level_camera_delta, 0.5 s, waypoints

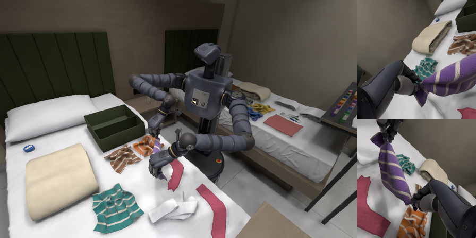R -85 649 767, 0 100 0, -73 0 -68, 0, tips 15 42 125, 22 51 126, 5 50 127, -12 47 122, -28 49 109. L -58 638 509, -13 99 -2, 98 13 17, 0, tips 15 -37 125, 22 -51 126, 3 -48 126, -12 -47 121, -28 -49 109. Base. Camera 1437, 4 56 83, 100 -7 0

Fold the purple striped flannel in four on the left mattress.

R507516499500506500500t506543475i496476488m500486492r500501500l500501500 L486522493499505501500t506456475i497525487m503513493r500500500l500500500 B500500500
